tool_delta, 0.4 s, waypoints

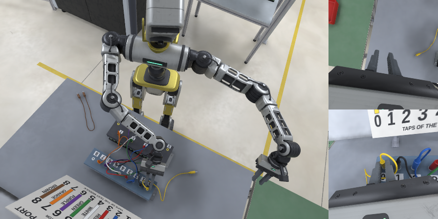R 14 971 85, -20 49 -85, -97 0 22, 11. L 504 876 109, -22 87 -44, -89 1 46, 23. Base. Camera 1102, 8 89 45, 100 -9 0

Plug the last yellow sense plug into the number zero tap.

R511500460500500500511 L506576528509476535500 B500500500
